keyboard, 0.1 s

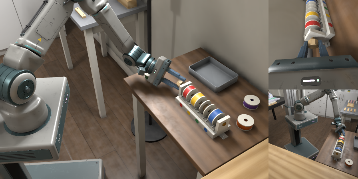R 149 754 835, 82 27 -50, -44 86 -26, 30. Camera 1591, -3 68 73, 100 4 0

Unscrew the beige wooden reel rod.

> k4 j7 x30
